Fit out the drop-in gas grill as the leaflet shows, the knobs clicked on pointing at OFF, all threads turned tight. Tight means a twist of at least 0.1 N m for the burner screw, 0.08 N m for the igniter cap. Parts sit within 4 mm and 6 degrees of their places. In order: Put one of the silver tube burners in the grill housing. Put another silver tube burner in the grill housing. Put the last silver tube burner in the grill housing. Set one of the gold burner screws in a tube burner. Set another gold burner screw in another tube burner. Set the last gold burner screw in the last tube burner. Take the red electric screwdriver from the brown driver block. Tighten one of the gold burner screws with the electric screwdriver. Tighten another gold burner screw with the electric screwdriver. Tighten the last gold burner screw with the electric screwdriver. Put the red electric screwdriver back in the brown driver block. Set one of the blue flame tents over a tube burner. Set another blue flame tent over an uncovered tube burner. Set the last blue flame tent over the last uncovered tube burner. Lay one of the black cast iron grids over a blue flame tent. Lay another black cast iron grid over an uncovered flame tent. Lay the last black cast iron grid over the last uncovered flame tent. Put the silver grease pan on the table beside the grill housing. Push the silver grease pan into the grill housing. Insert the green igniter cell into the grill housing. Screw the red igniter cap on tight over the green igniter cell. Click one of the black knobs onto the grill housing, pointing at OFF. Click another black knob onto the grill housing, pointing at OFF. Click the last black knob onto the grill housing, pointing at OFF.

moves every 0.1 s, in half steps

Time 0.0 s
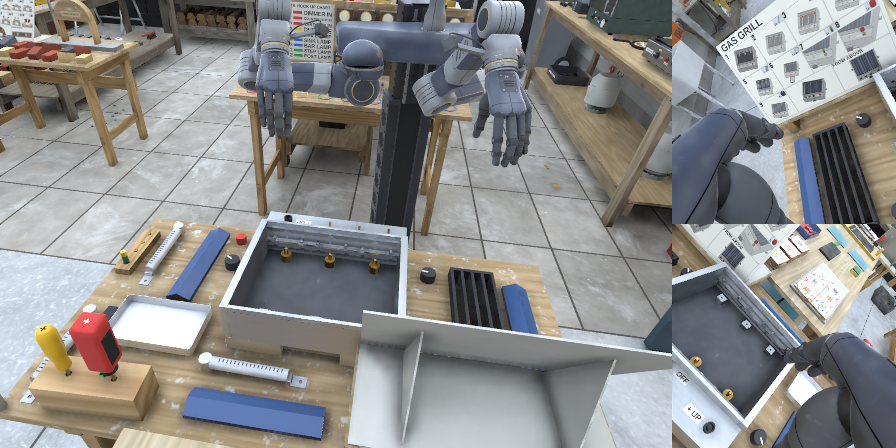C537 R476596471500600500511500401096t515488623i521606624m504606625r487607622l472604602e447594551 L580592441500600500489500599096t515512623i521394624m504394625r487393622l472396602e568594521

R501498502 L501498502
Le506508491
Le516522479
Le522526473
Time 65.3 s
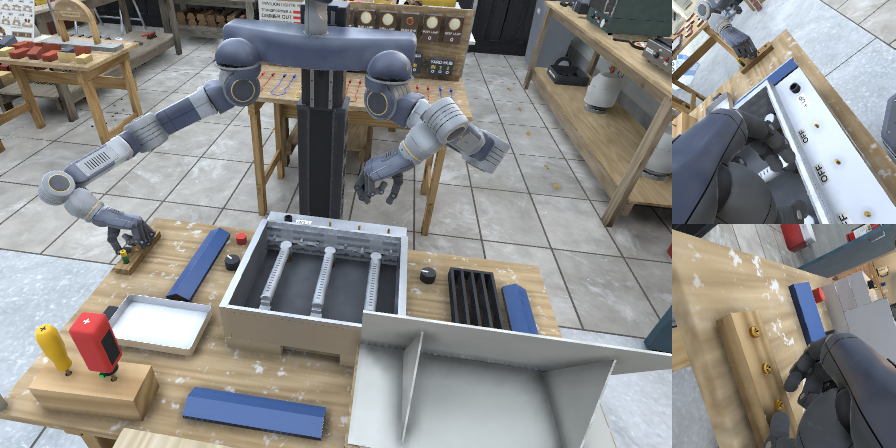C537 R378684456522592469591492540011t517529606i517565608m506543574r490540566l479540559e370634528 L530633453500600500599500486035t515478624i524428625m506428625r490460566l479461559e601621493

R499492502
hold
R501496504
R501502504
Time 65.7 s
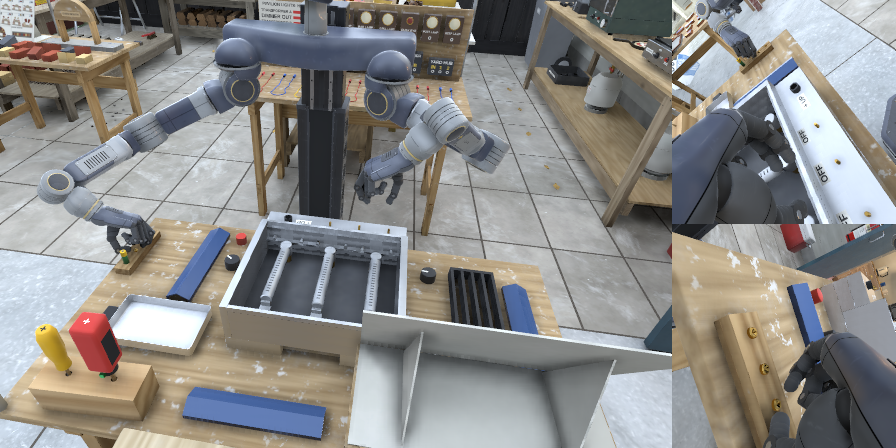C537 R378683456522592469591491540011t517529606i517565608m506543574r490540566l479540559e370633528 L530633453500600500599500486035t515478624i524428625m506428625r490460566l479461559e601621493

R499506502
hold
R501500502
hold
hold
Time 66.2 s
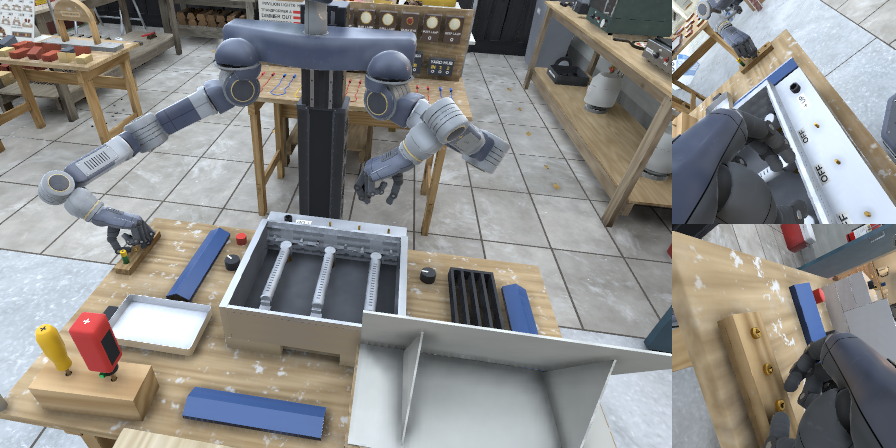C537 R378684456522592469591492540011t517529606i517565608m506543574r490540566l479540559e370634528 L530633453500600500599500486035t515478624i524428625m506428625r490460566l479461559e601621493

Rt501500500
hold
hold
R501500502
hold
Rt501501501
hold
hold
Rt500505500i500495500
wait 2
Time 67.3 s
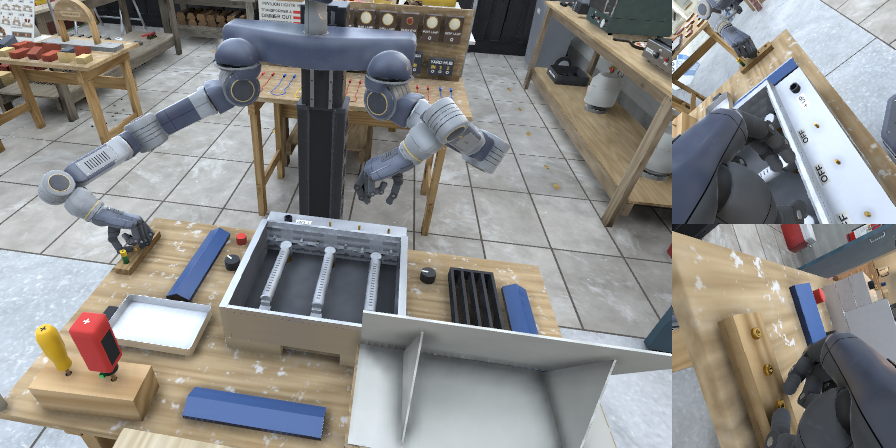C537 R378684456522592469591492540006t517532606i518562608m506543574r490540566l479540559e370634528 L530633453500600500599500486035t515478624i524428625m506428625r490460566l479461559e601621493

Ri501495500
Ri501495500
Rt501502500i501495500
Rt500503500i500495500
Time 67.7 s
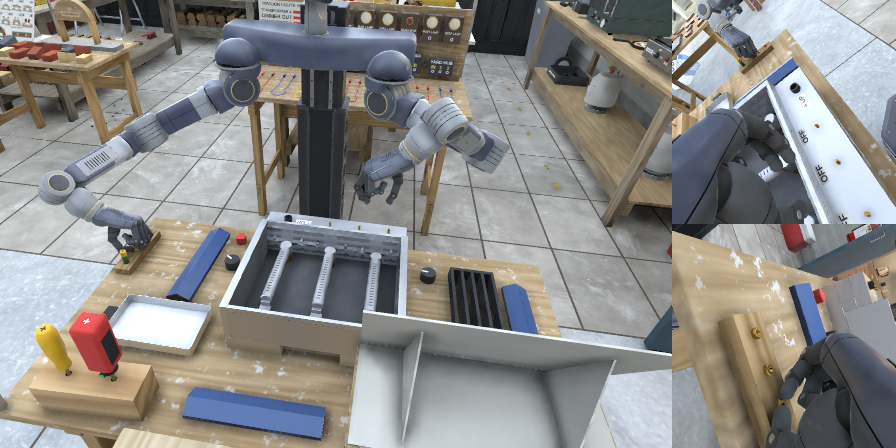C537 R378684456522592469591492540000t517535606i519556608m506543574r490540566l479540559e370634528 L530633453500600500599500486035t515478624i524428625m506428625r490460566l479461559e601621493

Rt500503500i500495500
Rt500500499i500499499
Rt501500499m500500498r500500498l500500499
Rr500500497l500500498
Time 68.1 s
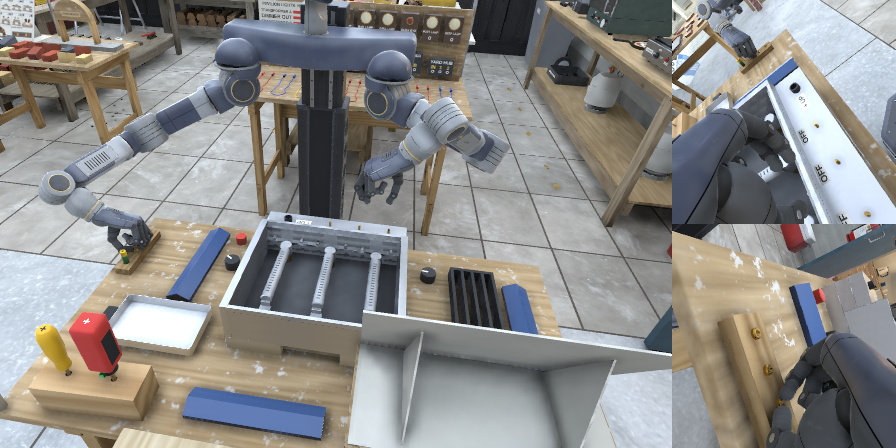C537 R378684456522592469591491540000t517534606i519555608m506543573r490540565l479540559e370634528 L530633453500600500599500486035t515478624i524428625m506428625r490460566l479461559e601621493

Rt500502499i500498499m500500497
Rl500500498
hold
hold
R499496502
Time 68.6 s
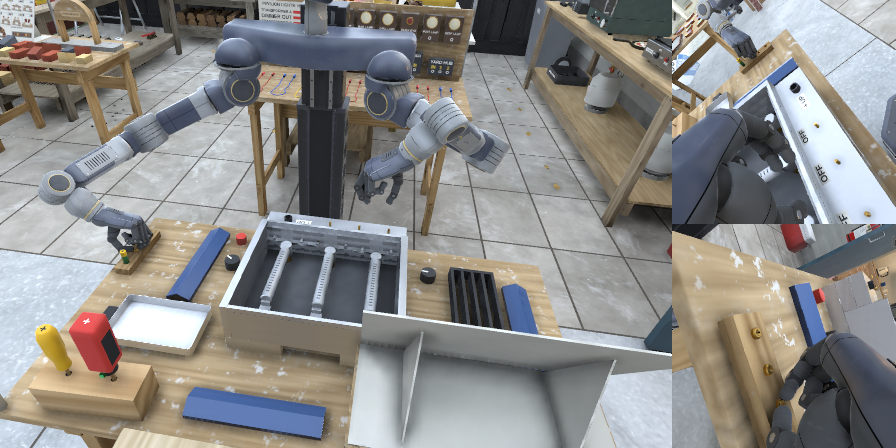C537 R378684456522592469591491540000t517535606i519555608m507543571r490540563l478540557e370634528 L530633453500600500599500486035t515478624i524428625m506428625r490460566l479461559e601621493

R499492502
R502488501
R502488501
hold
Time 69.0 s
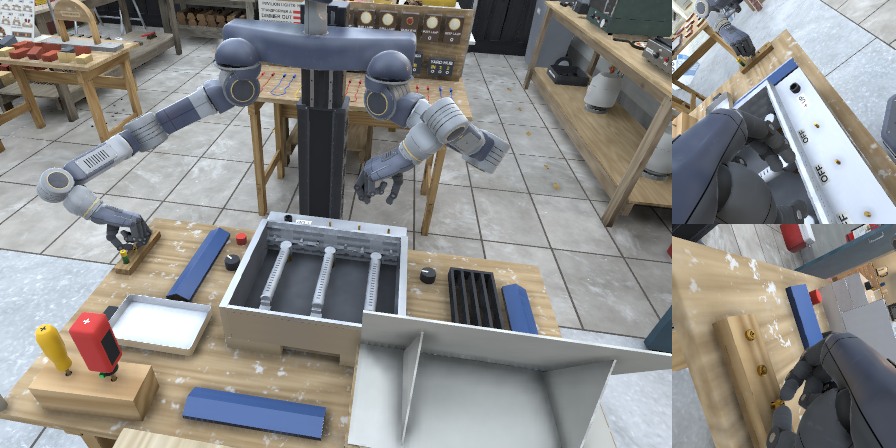C537 R378682456522592469591491540000t517535606i519555608m507543571r490540563l478540557e370633528 L530633453500600500599500486035t515478624i524428625m506428625r490460566l479461559e601621493

hold
R501498502
hold
R501492502
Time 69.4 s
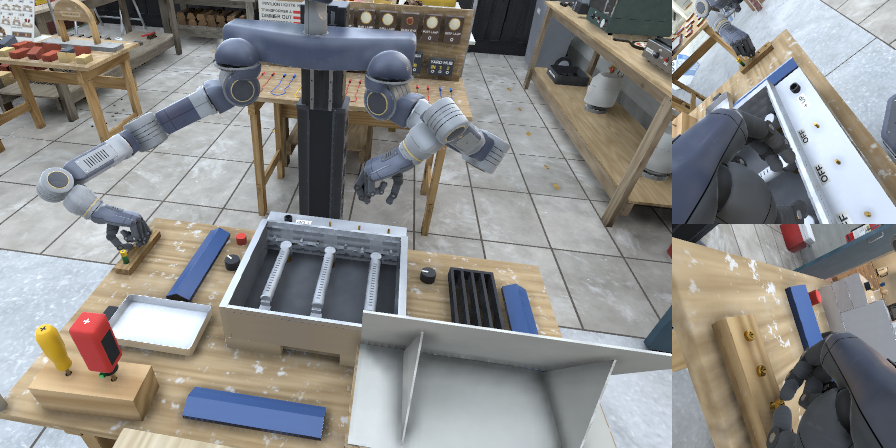C537 R378682456522592469591491540000t517535606i519555608m507543571r490540563l478540557e370633528 L530633453500600500599500486035t515478624i524428625m506428625r490460566l479461559e601621493

R501460502500506500500
R504428499500512500500e487478517
R523422490500518500500e488478515
R543434476500522500500
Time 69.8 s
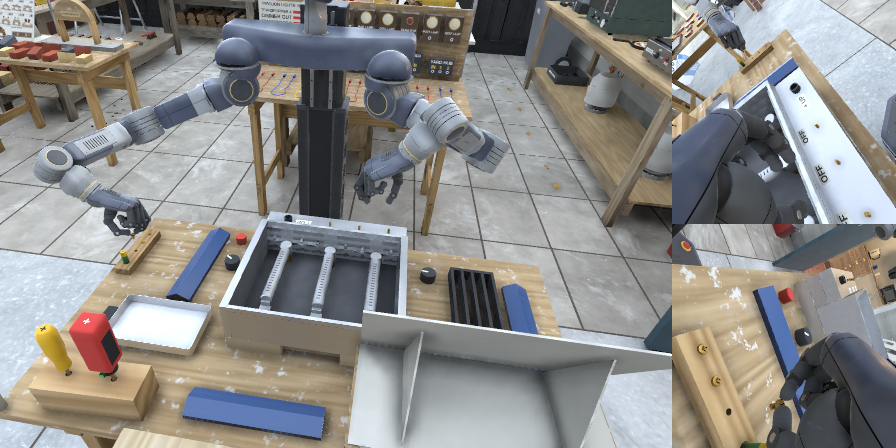C537 R381668454519592467595492530000t517535606i519555608m507543571r490540563l478540557e367630531 L530633453501600500599500486035t515478624i524428625m506428625r490460566l479461559e601621493

R561454464500522500500
R571472457500520500500
R577480452499520498500e507506481
R579478453499520498500
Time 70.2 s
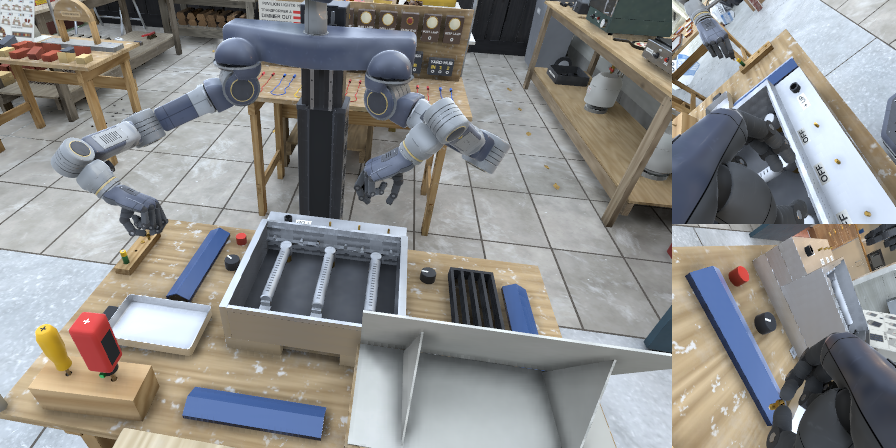C537 R397661444513593465599491515000t517535606i519555608m507543571r490540563l478540557e368631529 L530633453500600500599500486035t515478624i524428625m506428625r490460566l479461559e601621493

R576478456498520499500
R576478454498520499500
R576478454498520499500e509494465
R576480454500520500500e510490463
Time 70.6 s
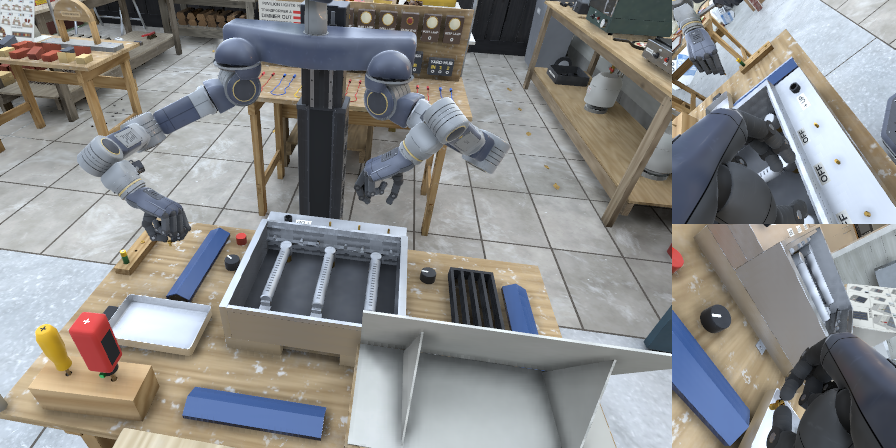C537 R414657433508593463600491499000t517535606i519555608m507543571r490540563l478540557e371631523 L530633453500600500599500486035t515478624i524428625m506428625r490460566l479461559e601621493

R576480454500520500500e514488456
R578478454498520499500e517486453
R576478454498520499500e517480453
R576478454498520499500
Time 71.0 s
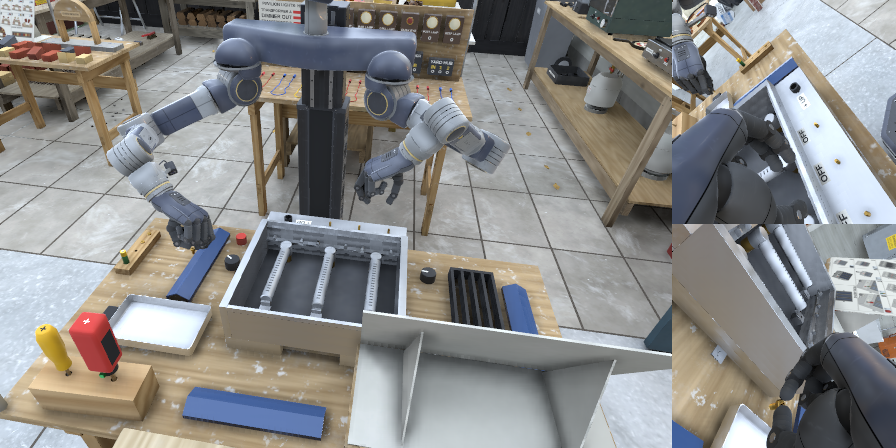C537 R429653424503593462599491486000t517535606i519555608m507543571r490540563l478540557e374627512 L530633453500600500599500486035t515478624i524428625m506428625r490460566l479461559e601621493

R574480453498520499500
R574480453498520499500
R574480453500520500500e534466443
R576478454499520502500
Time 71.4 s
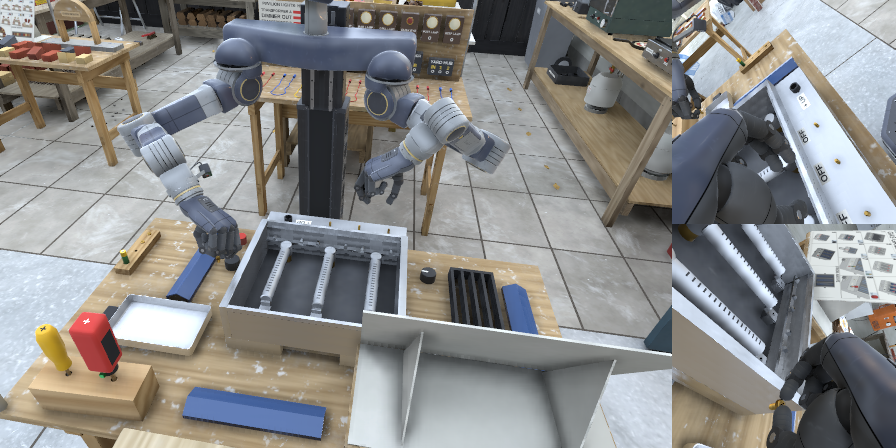C537 R447648412496593463595492469000t517535606i519555608m507543571r490540563l478540557e381621500 L531633453500600500599500486035t515478624i524428625m506428625r490460566l479461559e601621493

R576478454498520501500
R574480453498520499500
R574484453498522499500
R569494456498522499500e560472452
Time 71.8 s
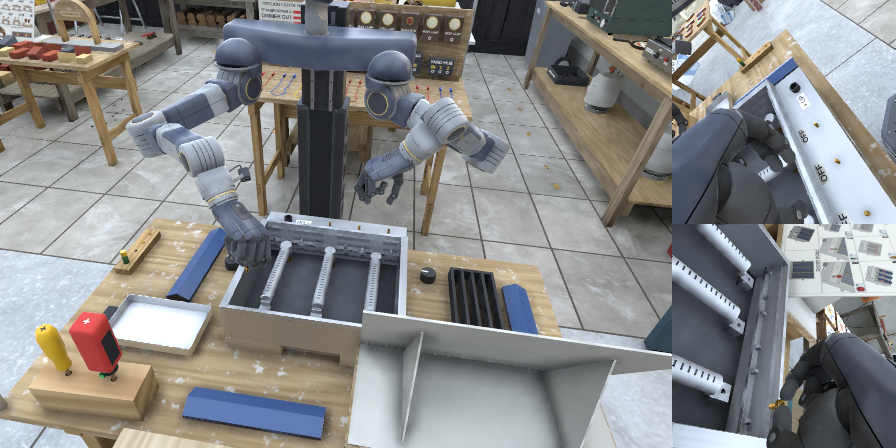C537 R464645401490593463589491454000t517535606i519555608m507543571r490540563l478540557e393614487 L531633453500600500599500486035t515478624i524428625m506428625r490460566l479461559e601621493

R552528468498514499500e548492467
R529558483498508501500
R510558494
R498542499500500500500
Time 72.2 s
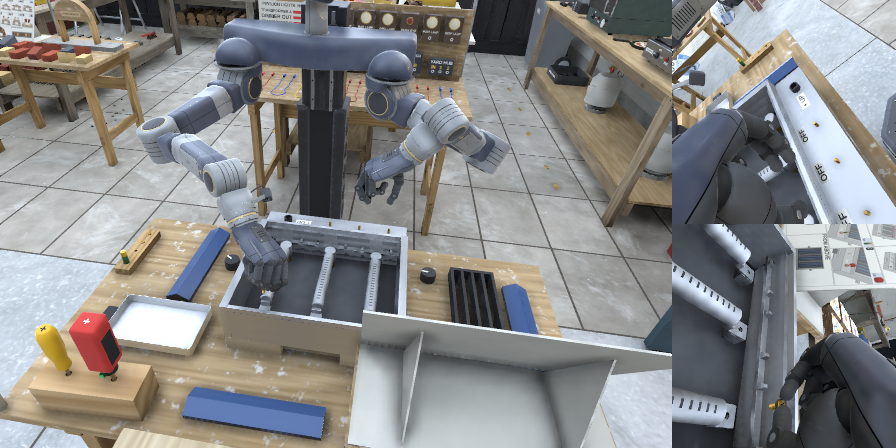C537 R470655397488592464586492450000t517535606i519555608m507543571r490540563l478540557e400616483 L531633453500600500599500486035t515478624i524428625m506428625r490460566l479461559e601621493

R495532503
R497532503
R499532504
R499530502
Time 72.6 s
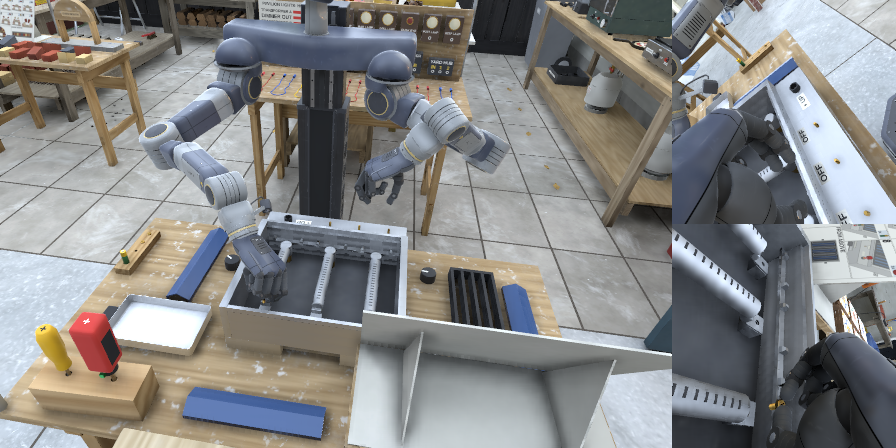C537 R470662397488592464586492450000t517535606i519555608m507543571r490540563l478540557e400620484 L531633453500600500599500486035t515478624i524428625m506428625r490460566l479461559e601621493

R499518502
hold
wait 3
R497498503
R495496503
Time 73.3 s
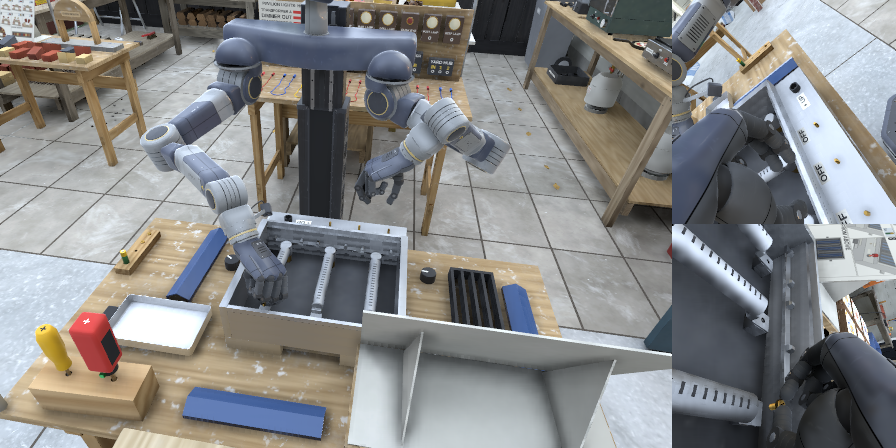C537 R470664397488592464586492450000t517535606i519555608m507543571r490540563l478540557e400621484 L531633453500600500599500486035t515478624i524428625m506428625r490460566l479461559e601621493

hold
hold
hold
R499504502
R498510501502500499500
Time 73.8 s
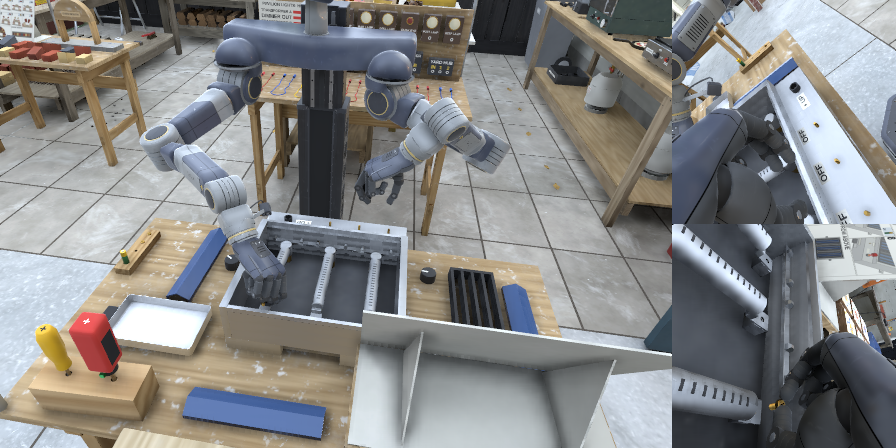C537 R470664397488592464586492450000t517535606i519555608m507543571r490540563l478540557e400622484 L531633453500600500599500486035t515478624i524428625m506428625r490460566l479461559e601621493

R498514501504500499500
R497514503
R499512504502500499500e505500495
R497510503502500499500
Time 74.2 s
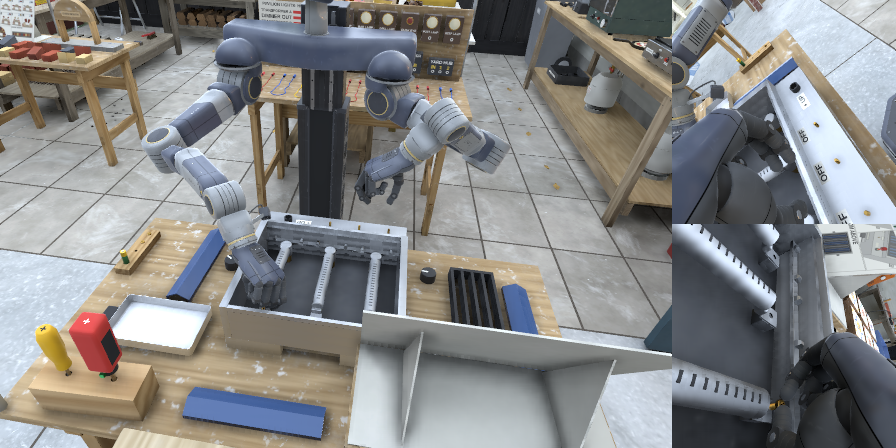C537 R470667397488593466586493450000t517535606i519555608m507543571r490540563l478540557e401623484 L531633453500600500599500486035t515478624i524428625m506428625r490460566l479461559e601621493

R498506501502500501500
hold
hold
hold
R499500504
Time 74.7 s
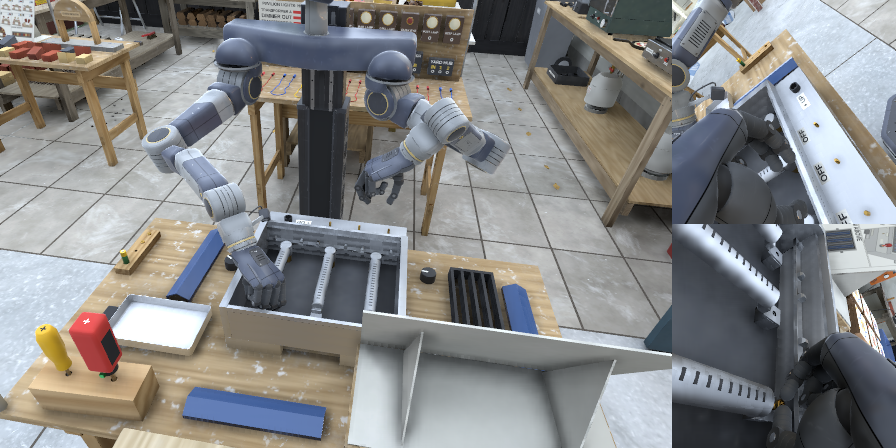C537 R469668397488594467586493450000t517535606i519555608m507543571r490540563l478540557e401623484 L531633453500600500599500486035t515478624i524428625m506428625r490460566l479461559e601621493

R499504504
R499506504
R499506502
R499504502
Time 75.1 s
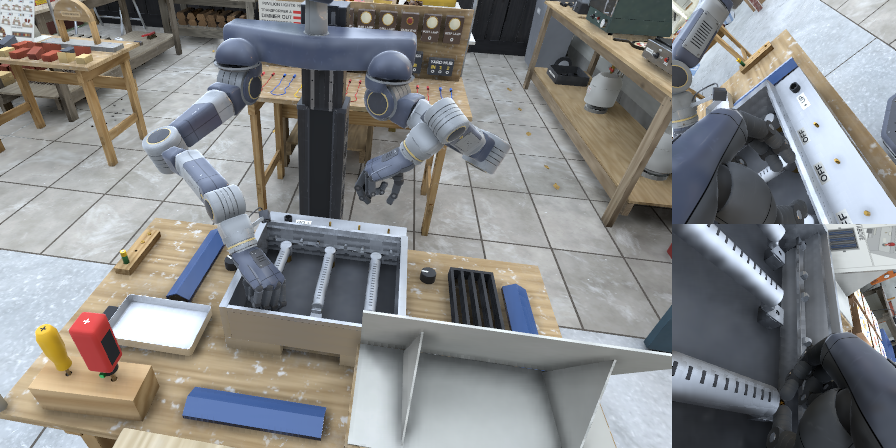C537 R469669397488594467586493450000t517535606i519555608m507543571r490540563l478540557e401623484 L531633453500600500599500486035t515478624i524428625m506428625r490460566l479461559e601621493

R499504502
hold
hold
R499498504
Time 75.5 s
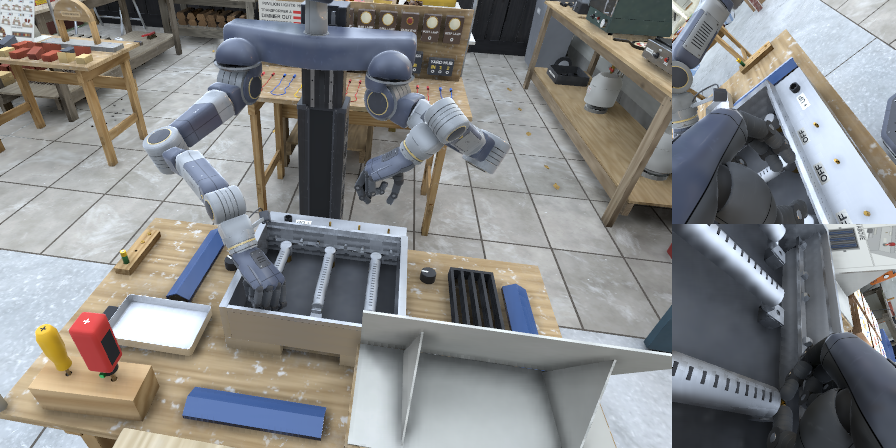C537 R470670397488594467586493450000t517535606i519556608m507543571r490540563l478540557e401623484 L531633453500600500599500486035t515478624i524428625m506428625r490460566l479461559e601621493

R499494504
R498492501
hold
hold
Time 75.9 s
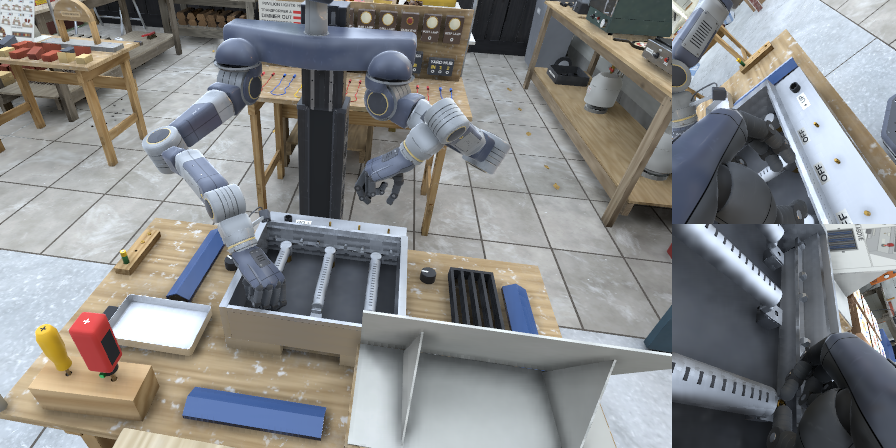C537 R469669397488594467586493450000t517535606i519555608m507543571r490540563l478540557e401623484 L531633453500600500599500486035t515478624i524428625m506428625r490460566l479461559e601621493

hold
R501500502t501502499i501496498m500500498r500501498l501500499
Rt501503499l500501498
R501502502m500500497r500500497
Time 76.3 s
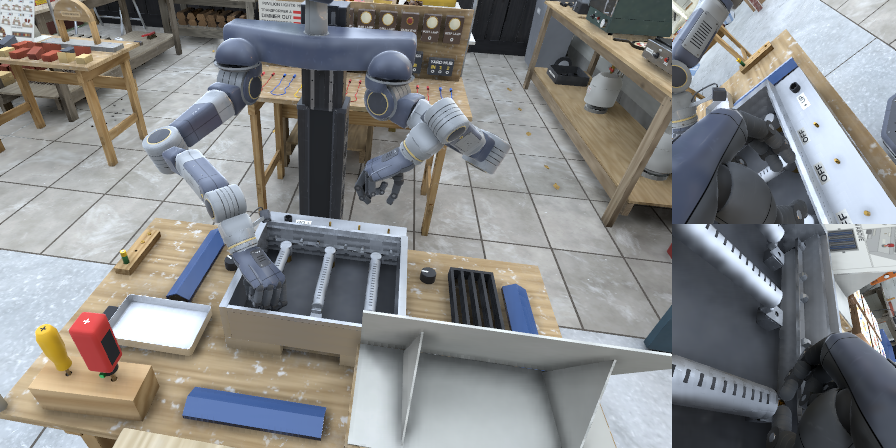C537 R470669397488594467586493450000t517534606i519555608m507543569r490541562l479540555e401623484 L531633453500600500599500486035t515478624i524428625m506428625r490460566l479461559e601621493

R499504502t500503499r499501498l500501498
R499504504m500501498r499501498
R499502504
R499500502t501503499i500498500
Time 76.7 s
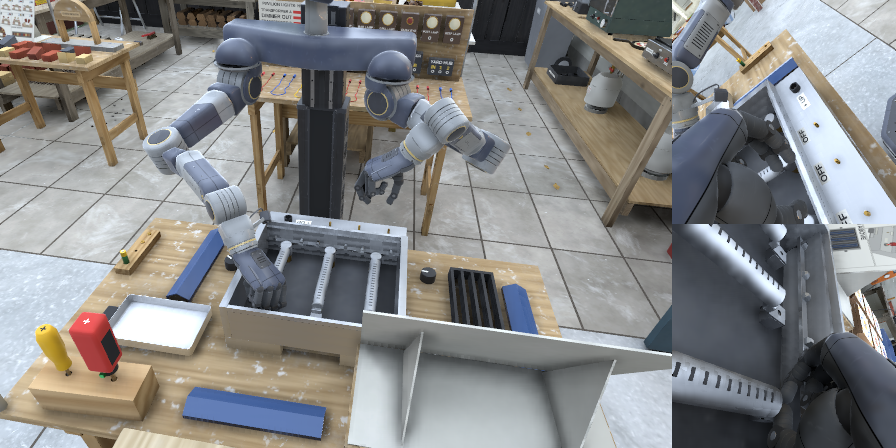C537 R470670397488594467586493450000t517536606i520551606m507544567r490542559l478541554e401624484 L531633453500600500599500486035t515478624i524428625m506428625r490460566l479461559e601621493

R499500502m500500499
hold
Rt501503499i500499500
hold
Rt501501500i500502501m500500502r500500501l501499501
R499498502t501497500i499509501r500500502l500500502
Rt500494501i498513502m500499507r501497504l500498505
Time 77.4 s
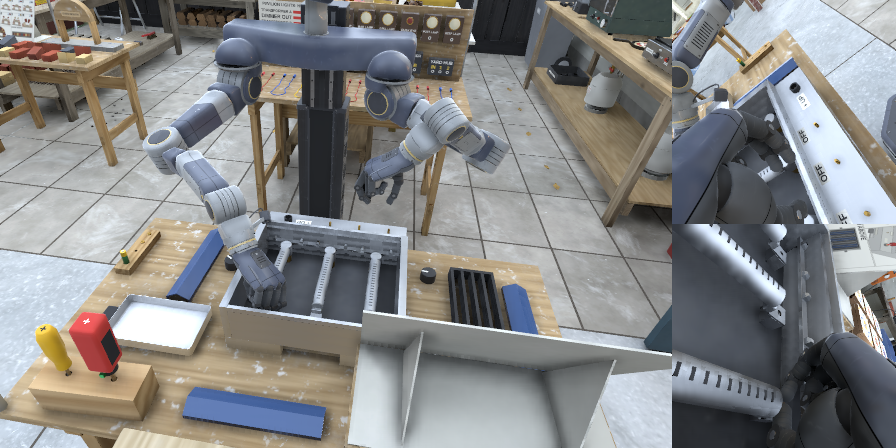C537 R470670398488594467586493450000t518536606i519553607m507544567r490542560l479540555e401624484 L531633453500600500599500486035t515478624i524428625m506428625r490460566l479461559e601621493

R500496500t500493501i498511501r500498504l500499504
R499482502t500496500m499500505l501499503
R499464504t500498500r500500502
R497448503
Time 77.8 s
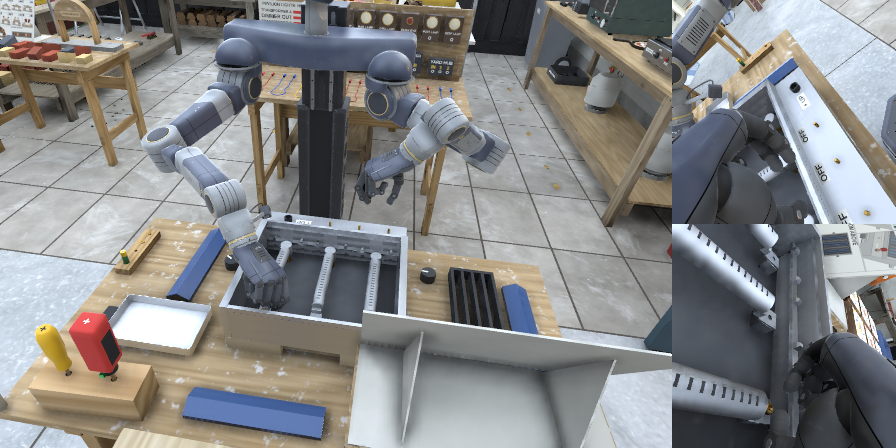C537 R470665398488594467586493450009t518530606i518564608m506544574r490539565l479539559e401622484 L531633453500600500599500486035t515478624i524428625m506428625r490460566l479461559e601621493

R498444501m500500501r500501501l500500501e498470493
R499464502r500501501e500476494
R499488502
hold
hold
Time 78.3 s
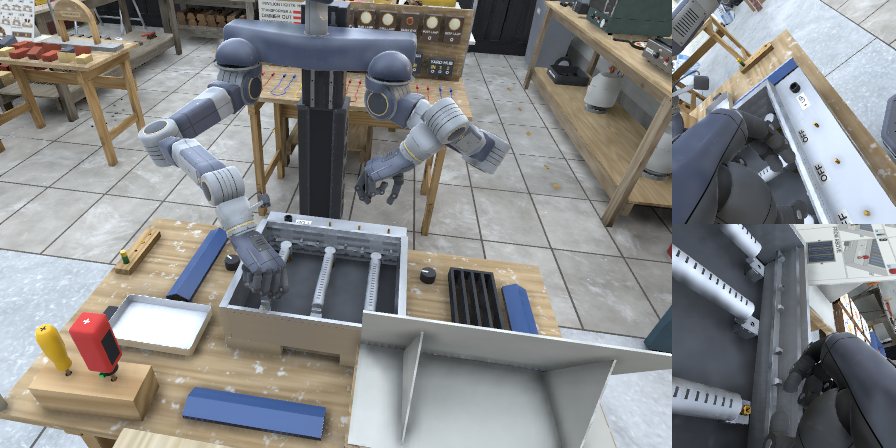C537 R470659397488594467586493450009t518530607i518564608m506543574r490540566l479539560e401618483 L531633453500600500599500486035t515478624i524428625m506428625r490460566l479461559e601621493

R487460511500488500500t500499500i500501500
R471426523498476499500
R448442542498474499500
R427480557500474500500e438514548
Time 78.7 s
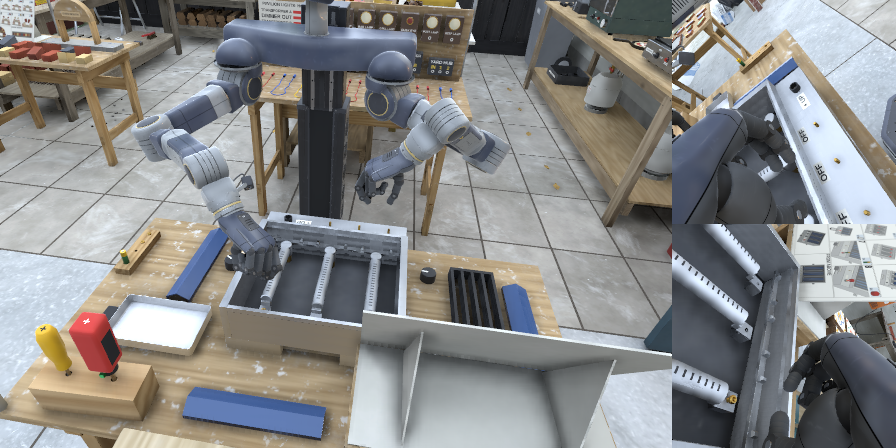C537 R464649402493593465592493462010t518529606i518565608m506543574r490540566l479539560e394616486 L531633453500600500599500486035t515478624i524428625m506428625r490460566l479461559e601621493

R415502562500476500500e435524557
R413512564501478498500e439532565
R415514564501478498500e450534563
R417514565500476500500e456530563
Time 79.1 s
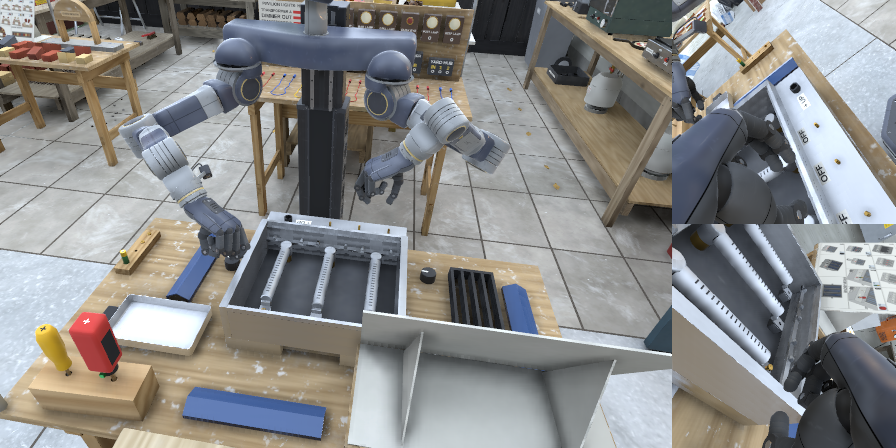C537 R446650415500593464597492479011t518529607i518565608m506543574r490540566l479539560e381622500 L531633453500600500599500486035t515478624i524428625m506428625r490460566l479461559e601621493

R417516565500476500500e463528563
R415516564500478500500e467524562
R415514564500478500500
R415514562500478500500
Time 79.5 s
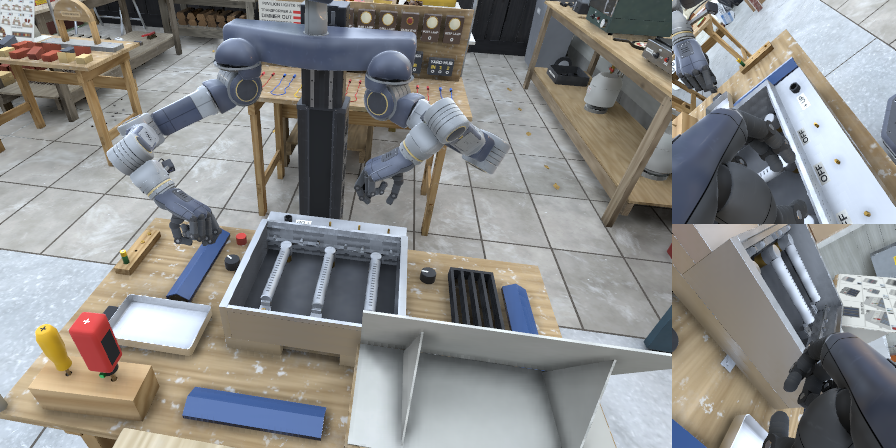C537 R427653429506593463600492496011t518529607i518565608m506543574r490540566l479539560e373628515 L531633453500600500599500486035t515478624i524428625m506428625r490460566l479461559e601621493

R417514563502478501500
R417516565502478501500e483506549
R417516565500478500500e483500547
R415514564500478500500e487500540
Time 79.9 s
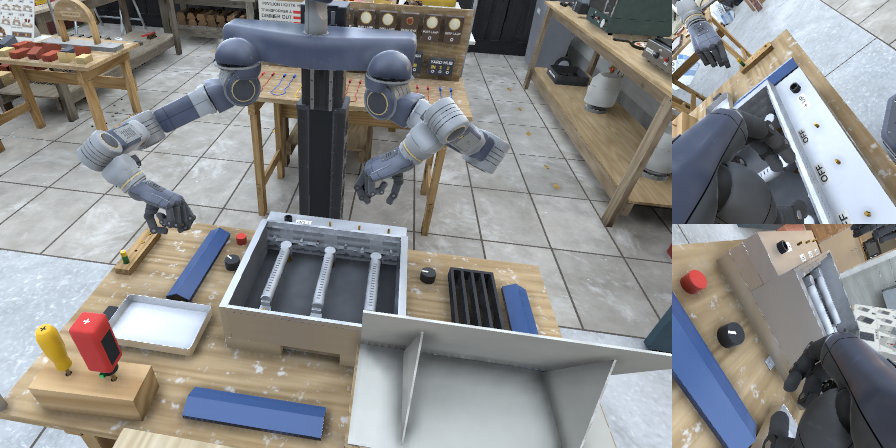C537 R409656443512592464599492513011t518529607i518565608m506543574r490540566l479539560e369631527 L530633453500600500599500486035t515478624i524428625m506428625r490460566l479461559e601621493

R415514562502476501500e489498534
R417516563502476501500e490494530
R417520563500478500500e491494527
R420526560500478500500e492490523
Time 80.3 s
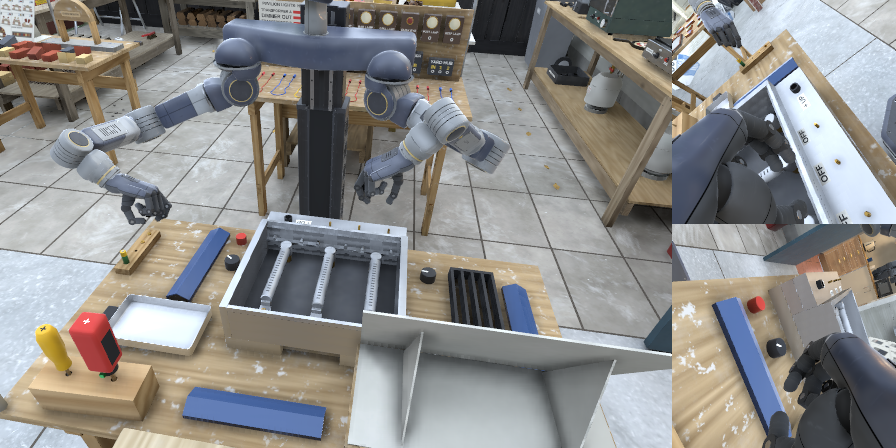C537 R391660456519592466595492530011t518529607i518565608m506543574r490540566l479539560e367630535 L530633453500600500599500486035t515478624i524428625m506428625r490460566l479461559e601621493

R433544551502480501500e491484518
R450564539502486501500e496494514
R471576523e505514505
R487576511e510524501
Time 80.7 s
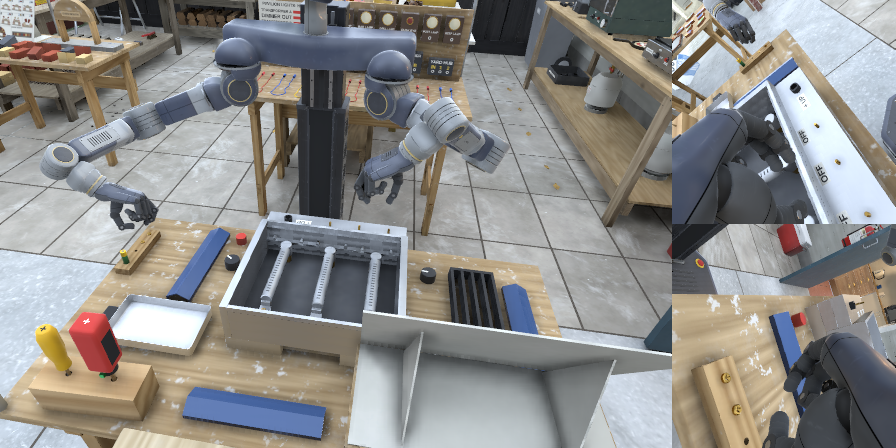C537 R380671464523592468591491540011t518529607i518565608m506543574r490540566l479539560e366630538 L530633453500600500599500486035t515478624i524428625m506428625r490460566l479461559e601621493

R497548505
R501514502 L501500502
hold
hold
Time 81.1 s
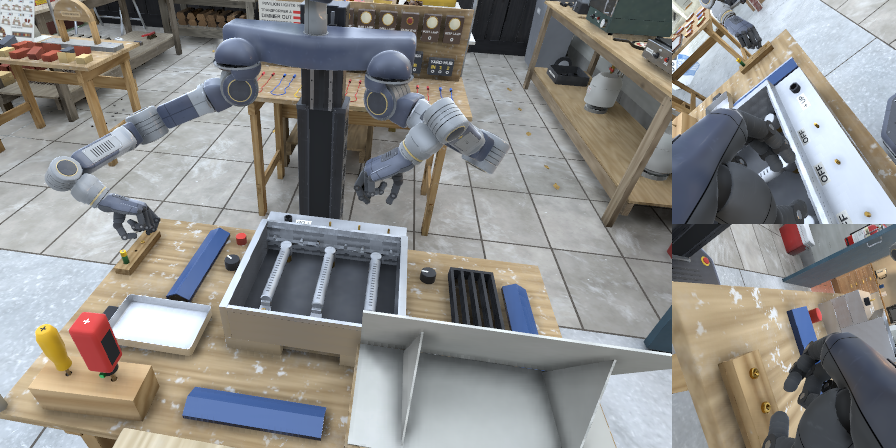C537 R379679465523592469591491540011t518529607i518565608m506543574r490540566l479539560e367633538 L530633453500600500599500486035t515478624i524428625m506428625r490460566l479461559e601621493

hold
hold
hold
R502498501
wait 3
R502510501
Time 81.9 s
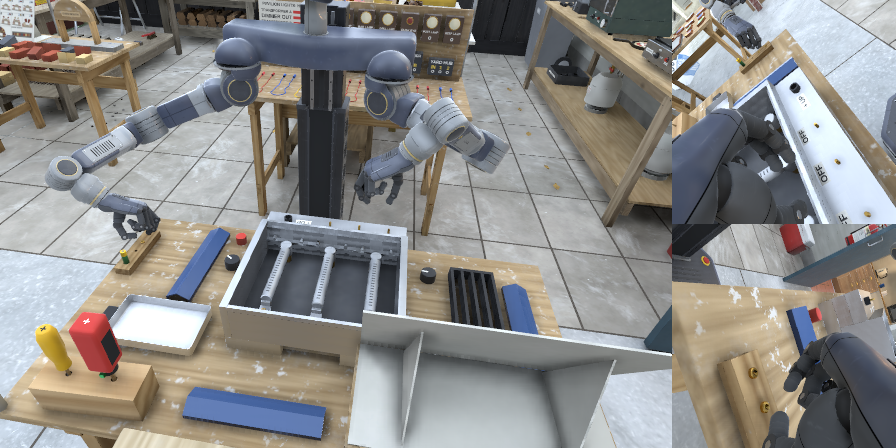C537 R379679465522592469591491540011t518529607i518565608m506543574r490540566l479539560e367632538 L530633453500600500599500486035t515478624i524428625m506428625r490460566l479461559e601621493

R502518501
R502516501
R502510501
R501508502
